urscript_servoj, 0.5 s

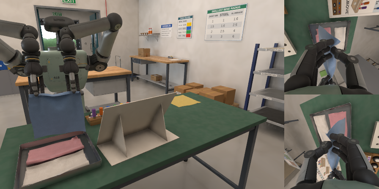R joints 146 32 -113 128 -69 20 2, 473 -129 296, 38 1 -93, -93 -2 -38, 0, tips 0 -7 143, 23 5 145, 0 11 146, -23 6 145. L joints 142 17 -107 120 -69 21 12, 471 37 292, 37 1 -93, 93 1 37, 0, tips 0 6 143, 23 -3 145, 0 -11 147, -23 -4 144. Torso joints 684. Base. Camera 1400 30 537, -88 37 -30, 38 92 0
servoj([2.5440, 0.5669, -1.9714, 2.2292, -1.2098, 0.3409, 0.0397]) # right
rq_move(255) # right
set_thumb([0.000, -0.007, 0.143]) # right
set_index([0.023, 0.005, 0.145]) # right
set_middle([0.000, 0.011, 0.146]) # right
set_ring([-0.023, 0.006, 0.145]) # right
servoj([2.4771, 0.3021, -1.8759, 2.0915, -1.2047, 0.3627, 0.2137]) # left
rq_move(255) # left
set_thumb([0.000, 0.006, 0.143]) # left
set_index([0.023, -0.003, 0.145]) # left
set_middle([0.000, -0.011, 0.147]) # left
set_ring([-0.023, -0.004, 0.144]) # left
set_torso([0.684])
set_base([0.000, 0.000, 0.0000])

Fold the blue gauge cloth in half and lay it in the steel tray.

servoj([2.4821, 0.5713, -2.0387, 2.0716, -1.1827, 0.3011, -0.1705]) # right
set_thumb([0.000, -0.002, 0.141]) # right
set_middle([0.000, 0.005, 0.144]) # right
servoj([2.4263, 0.2277, -1.9284, 1.9150, -1.2111, 0.3493, 0.1432]) # left
rq_move(254) # left
set_thumb([0.000, 0.000, 0.141]) # left
set_middle([0.000, -0.004, 0.145]) # left
set_base([0.000, 0.000, 0.0002])
